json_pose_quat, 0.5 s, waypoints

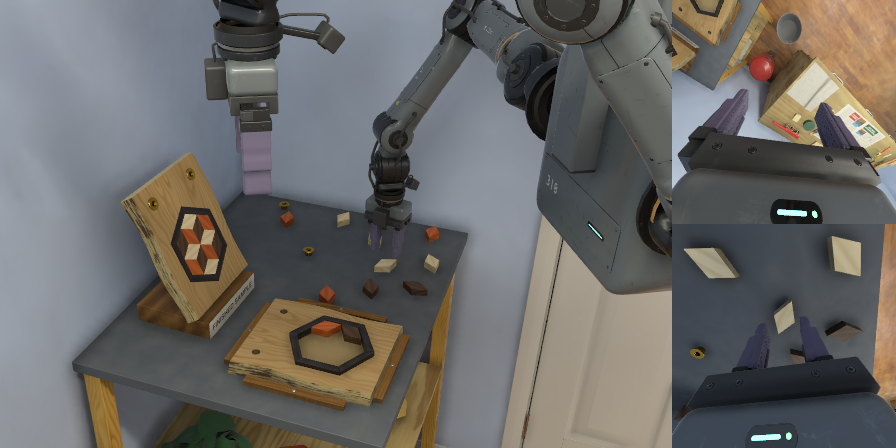R 183 -610 909, 0 0 -100, -76 65 0, 44. L 530 72 1472, 0 0 -100, 0 100 0, 94. Base. Camera 586 843 1839, -17 -85 -50, -98 18 2
{"right": {"position": [0.183, -0.610, 0.909], "rotation": [0.000, 0.418, -0.909, -0.001], "gripper": 0.044}, "left": {"position": [0.530, 0.072, 1.472], "rotation": [0.001, 0.000, 1.000, 0.000], "gripper": 0.094}, "base": [0.000, 0.000, 0.000]}

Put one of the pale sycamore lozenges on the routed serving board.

{"right": {"position": [0.181, -0.609, 0.878], "rotation": [0.000, 0.414, -0.910, -0.001]}}
